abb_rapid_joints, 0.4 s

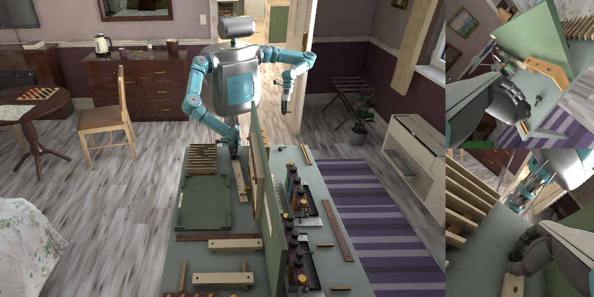R joints 64 39 -97 76 109 -67 -109, 369 -209 12, 3 -4 -100, -71 70 -5, 40, tips 15 19 124, 21 74 125, 4 75 125. L joints 72 67 -86 138 51 -56 40, 359 171 214, 0 0 -100, -77 64 0, 22, tips 15 -29 124, 21 -65 125, 5 -66 125. Torso joints 418. Base. Camera 1690 -1018 1050, -74 41 -54, 50 87 -2
T_ROB_R: MoveAbsJ [63.5,39.1,-97.3,76.2,109.3,-66.6,-109.2], vmax, fine, tool0;
T_ROB_R: g_MoveTo 40.2;
T_ROB_R: Set_thumb [15.0,19.3,124.2];
T_ROB_R: Set_index [21.3,74.4,125.1];
T_ROB_R: Set_middle [4.5,74.6,125.4];
T_ROB_L: MoveAbsJ [72.3,66.5,-85.9,138.3,50.5,-55.7,40.0], vmax, fine, tool0;
T_ROB_L: g_MoveTo 22.0;
T_ROB_L: Set_thumb [15.4,-28.7,124.4];
T_ROB_L: Set_index [20.8,-65.2,125.3];
T_ROB_L: Set_middle [4.7,-66.1,125.1];
Set_torso [418.0];
Set_base [0.0,0.0,0.0];

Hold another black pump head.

T_ROB_R: g_MoveTo 26.0;
T_ROB_R: Set_thumb [15.1,26.4,124.2];
T_ROB_R: Set_index [21.3,67.2,125.1];
T_ROB_R: Set_middle [4.5,65.6,125.5];
T_ROB_L: g_MoveTo 6.7;
T_ROB_L: Set_thumb [15.9,-33.5,123.4];
T_ROB_L: Set_index [20.8,-62.4,124.2];
T_ROB_L: Set_middle [4.1,-63.9,124.1];
